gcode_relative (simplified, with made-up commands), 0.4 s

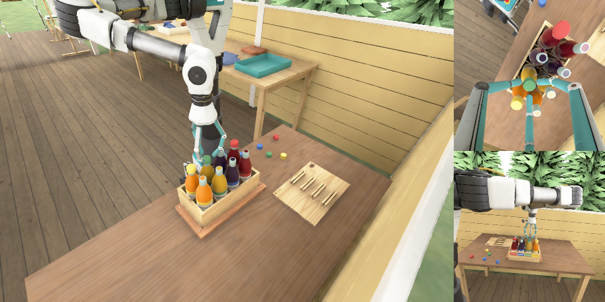R 523 -335 232, 1 0 -100, 99 13 1, 38, tips 0 -25 200, 22 13 199, -22 13 199. Base. Camera 1005 -591 721, -62 44 -66, 57 82 2

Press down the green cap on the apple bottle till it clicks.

G91 G1 X-0.2 Y-0.5 Z0.1 A0.1 B0.3 C0.0 S37.5
